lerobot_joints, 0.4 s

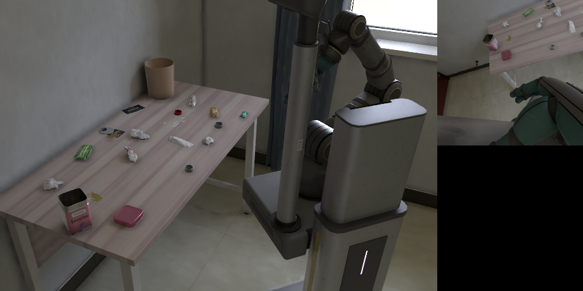R joints -102 -73 2 122 1 91 111, 1 115 484, -68 55 -48, 71 34 -62, 81, tips 13 -10 103, 18 89 104, 3 90 105. Torso joints 490. Camera -853 657 942, 80 -30 -52, -35 -94 1
{"j1.pos": -101.6, "j2.pos": -73.4, "j3.pos": 2.5, "j4.pos": 121.5, "j5.pos": 0.6, "j6.pos": 91.0, "j7.pos": 110.9, "grip.pos": 100, "thumb_x.pos": 12.6, "thumb_y.pos": -10.4, "thumb_z.pos": 103.3, "index_x.pos": 17.8, "index_y.pos": 89.0, "index_z.pos": 104.3, "middle_x.pos": 3.4, "middle_y.pos": 89.6, "middle_z.pos": 105.3, "t1.pos": 490.3}

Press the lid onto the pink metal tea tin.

{"j1.pos": -105.0, "j2.pos": -69.9, "j3.pos": -13.1, "j4.pos": 137.6, "j5.pos": -10.3, "j6.pos": 69.8, "j7.pos": 101.7, "grip.pos": 100, "thumb_x.pos": 12.6, "thumb_y.pos": -10.3, "thumb_z.pos": 103.3, "index_x.pos": 17.8, "index_y.pos": 89.0, "index_z.pos": 104.3, "middle_x.pos": 3.4, "middle_y.pos": 89.6, "middle_z.pos": 105.3, "t1.pos": 489.8}
